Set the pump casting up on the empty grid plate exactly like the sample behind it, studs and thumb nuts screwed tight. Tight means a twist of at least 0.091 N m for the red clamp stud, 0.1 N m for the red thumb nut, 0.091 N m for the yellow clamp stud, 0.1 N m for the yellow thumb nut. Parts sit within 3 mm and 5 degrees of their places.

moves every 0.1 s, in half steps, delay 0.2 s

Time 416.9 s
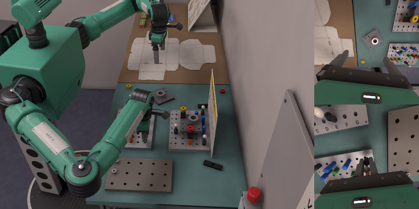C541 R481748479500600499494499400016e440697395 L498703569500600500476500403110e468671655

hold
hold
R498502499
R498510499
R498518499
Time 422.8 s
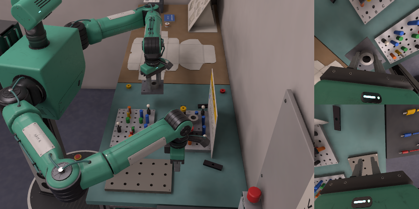C541 R513734430499600499494499400025e431688386 L488727538500600501435501424041e486681631

L459496426498418499500
L459496426498420499500
L460498427499420502500
L460502427499420502500
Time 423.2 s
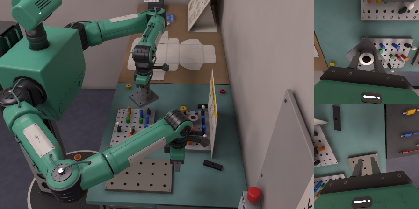C541 R513734430499600499494499400025e431688386 L480727521501600501491501400041e493680613

L460512431500420500500
L465522439498424499500
L477530460498448499500e505508456
L489528484500472500500
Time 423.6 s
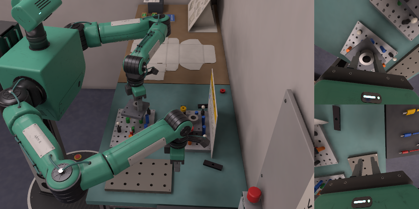C541 R513734430499600500494500400025e431688386 L472731505500600501550500413041e497680595

L495516497499488502500
hold
hold
hold
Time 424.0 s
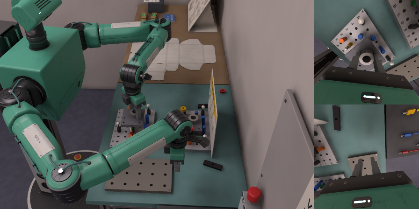C541 R513734430500600500494499400025e431688386 L470736503500600501561501421041e497681592

hold
hold
hold
L498496503
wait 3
L501508503
L501520503
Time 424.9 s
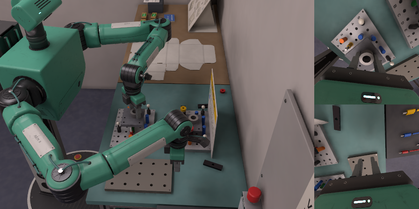C541 R513734430500600500494500400025e431688386 L470736503500600501561501420041e497681592

L500524504500498500500
L500524504
L498518503
L499508502
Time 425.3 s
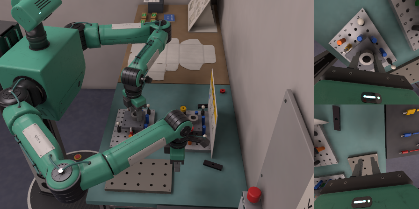C541 R513734430500600500494500400025e431688386 L471741503500600501561501421041e497685593

L499500502
hold
hold
L497500501500500500510
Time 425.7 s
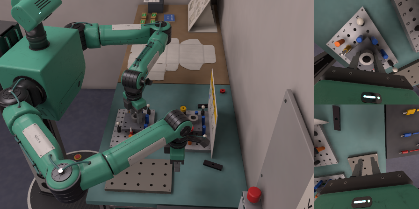C541 R513734430500600500494500400025e431688386 L471743503500600501561500421041e497686593

hold
hold
hold
L498488503
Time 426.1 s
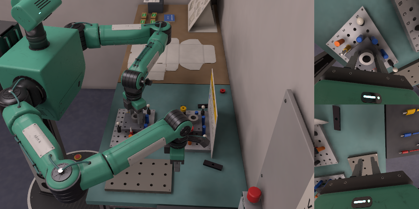C541 R512734430500600500494500400025e431688386 L471743503500600501561500421051e497686593

L500468504
L522460514501506498500
L560468532502514497500
L593482547504520493500
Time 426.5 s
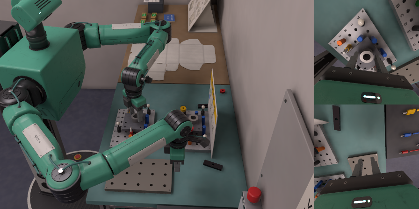C541 R512734430500600500494500400025e431688386 L473738504501600501560501420051e497683594

L611494556505524491500e490486562
L615504558506526490489
L616506559505528489500
L617508557503528488500
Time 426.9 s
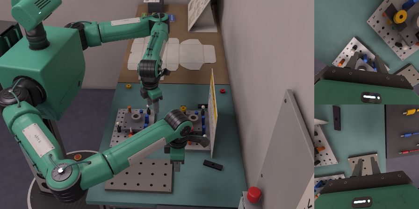C541 R513734430500600500494499400025e431688386 L496736516507600504545501411041e495680607

L617508557503528488500e487496544
L617508557503528488500
L618508556503528488500
L609520552503526488500
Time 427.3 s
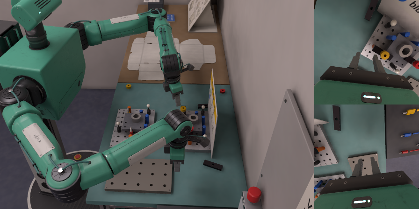C541 R513734430500600499494499400025e431688386 L523738529515599504524500403040e492680618

L592538544502524489500
L566548531501520491500
L531544514500512493500e500518500
L508530502
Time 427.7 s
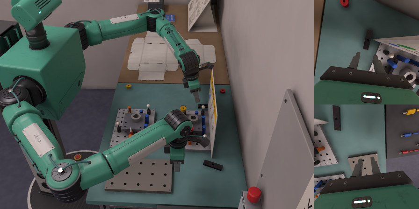C541 R513734431500600499494499400025e431688386 L544745539523597502506501400040e490684623

L498512499
hold
hold
hold
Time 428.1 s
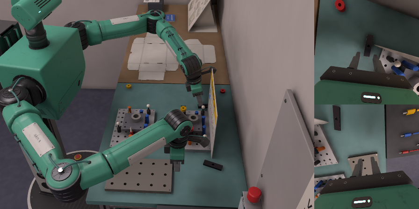C541 R513734430500600499494499400025e431687386 L545750539524597502505500400040e490686623

hold
L498498499
hold
L498498499
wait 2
L498512499
L498528499500502500500
L498530499
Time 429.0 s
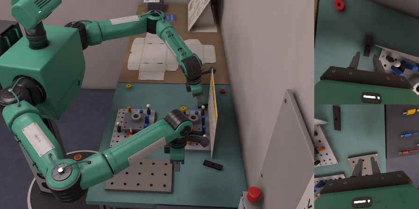C541 R513734430500600499494499400025e431687386 L545750539524597502505500400040e490686622

L497522501
L497512501
hold
hold
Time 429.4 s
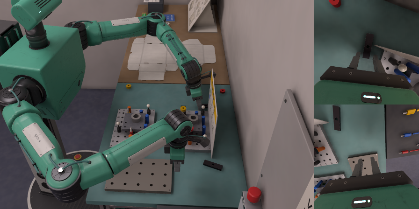C541 R513734430499600499494499400025e431687386 L545756539524597502504501400040e490689622

L500498500501500498460
hold
L497498501
hold
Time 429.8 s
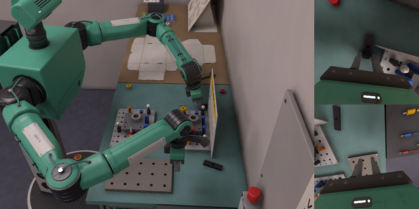C541 R513734430500600499494499400025e431687386 L545757539525597502504501400021e491689622

hold
hold
L493488503
L484478504500502500500
L461474507498506499500
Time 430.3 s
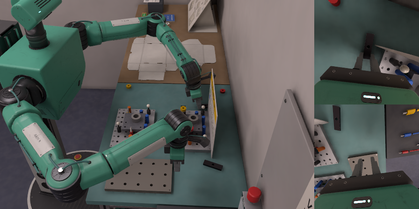C541 R513734430499600499494499400025e431687386 L544756539525597502504501400021e490689622

L435476510500514500500e486486534
L421476503500528500500e487486529
L414472492500540500500e487484529
L411472485500548500500
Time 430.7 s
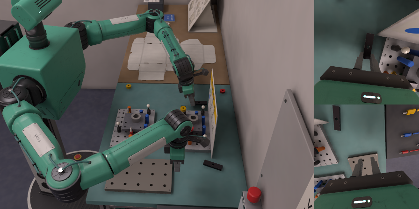C541 R513734431499600499494499400025e431687386 L532751540525597498491501400021e487686629

L409472484500550500500
L408468486500550500500
L406470485501550503500
L406472485501550503500e495486509
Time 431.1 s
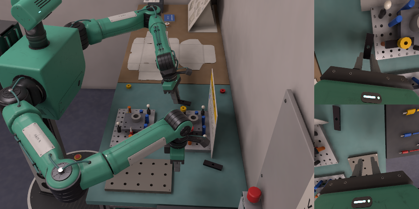C541 R513734430499600500494499400025e431687386 L513745536523597489456501410021e484683635

L408470486500550500500e496486507
L408470486500550500500e498484503
L406472485500550500500
L411480481500554500500
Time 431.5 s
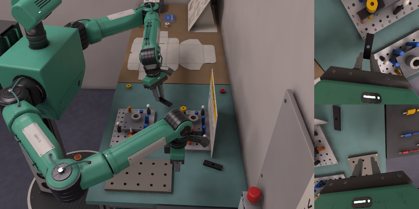C541 R513734430500600499494499400025e431687386 L492739533517597482425501433021e483680636

L417486478500558500500
L422494478501560503500
L426496479499558502500
L437496480500550500500
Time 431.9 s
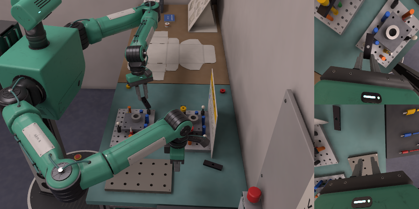C541 R513734430499600499494499400025e431688386 L474736528508597477404501471021e485679633

L448498485500540500500e513498475
L462498489500528500500e510496480
L475498494500518500500e506502490
L488498497e503504495
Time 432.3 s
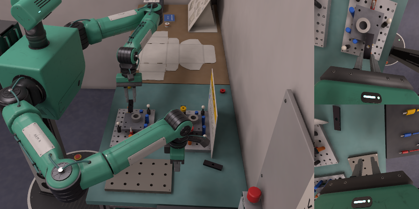C541 R513734430500600499494499400025e431687386 L463736525500597476400501503021e488679628

hold
L499498502
hold
hold
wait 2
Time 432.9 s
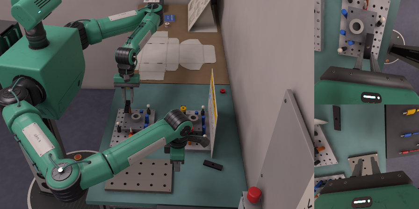C541 R513734430500600499494499400025e431687386 L461736524499597476400501506021e488679627

L499500502
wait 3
L497498501
L497502501497502501500
L497506501
L497508501
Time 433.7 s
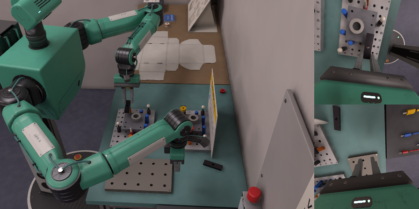C541 R513734430500600500494499400025e431687386 L461737524499597476400501507021e488680627

L497508501
L497508501
L497510501
L497510501
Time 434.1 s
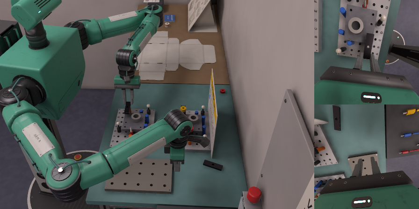C541 R513734430500600499494499400025e431687386 L461739524499597475400500507021e488681628

L497508501
L499508502
L499510502
L497508501
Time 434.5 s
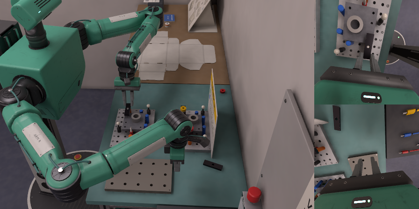C541 R513734430500600499494499400025e431687386 L461741524499597475400500507021e488683628

hold
hold
hold
R510504511501500498515 L499500502500502500510
R524510522500500496500 L500496500500502500508
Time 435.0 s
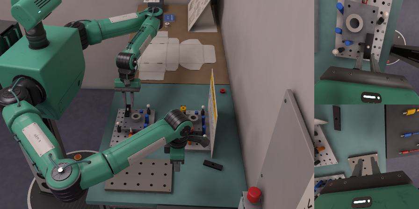C541 R513734430500600499494499400025e431687386 L461743524499597475400500507021e488684627

R545520537499502490500 L500482500
R562528547498504485500 L504468505501496498500
R575536557498504480500 L528462524503486499500e485472524
R583540564497504477500 L554464542506472501500e474470550
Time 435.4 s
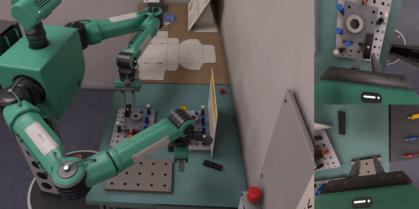C541 R520738436505600499493500400040e438690392 L462740524499597476400501507029e488682628

R576540560496504479500 L577474558509460501500e467480555
R563538550497504482500 L590482567512454500500e466488556
R543530533499502486500 L594486569511452502500e465490554
R520524517 L594490569512452503500
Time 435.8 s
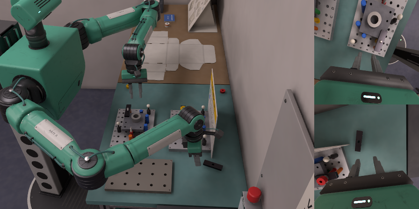C541 R537747449519598497490499401040e448694403 L476734535504598481401500483029e481676640

R507512504 L594490569511452505500
R502502501 L592490568511452505500
L591490570511450505500
L589490568510452506500
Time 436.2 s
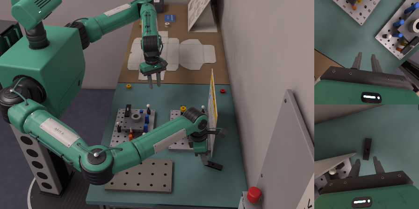C541 R542751453523597497489499401040e449696406 L497731551505599491414500448029e475676648

L582494562508456507500e496492502
L571500553506462506500
L549506535505476503500
L526512518504488500500
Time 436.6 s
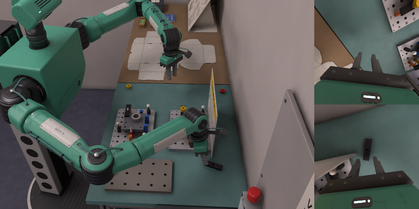C541 R542752453523597497489499401040e449697406 L516730566501600498438499422029e473675651

L509508508
L500502500
hold
L497498498
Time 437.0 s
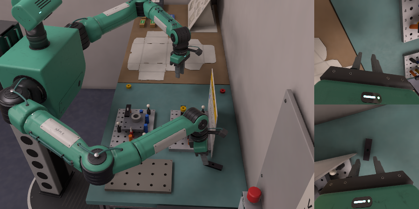C541 R542752453523597497489499401040e449696406 L522732570500600500445500417029e473676650

hold
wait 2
L497496498
hold
hold
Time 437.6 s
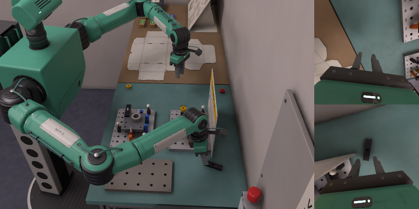C541 R542752453523597497489499401040e449696406 L522732570500600501445501417029e473676650

hold
R499514502
R501528503
R502530501
R500524500
